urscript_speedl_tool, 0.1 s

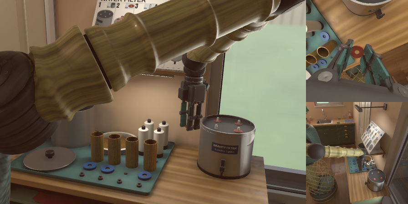R 145 401 1057, -1 100 0, 46 0 -89, 29. Base. Camera 631, 1 30 96, 100 -3 0

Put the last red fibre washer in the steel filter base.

speedl(in_tool([0.231, -0.021, -0.022, 0.02, 0.02, 0.27]), a=5)
rq_move(202)
set_base([0.000, 0.000, 0.00])
